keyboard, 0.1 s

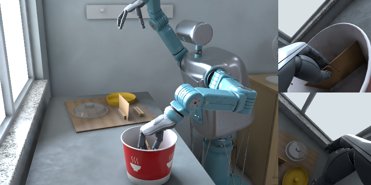R -37 145 1544, 0 100 0, -98 0 -20, 96, tips 15 -12 123, 21 106 124, 4 106 125. L 36 485 863, -6 100 -2, 98 7 21, 0, tips 15 -41 124, 24 -53 125, 6 -53 125. Base. Camera 574, 0 31 95, 100 0 0

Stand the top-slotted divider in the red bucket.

L> f1 thumb -1 8 3 index 1 -4 2 middle 0 -4 2
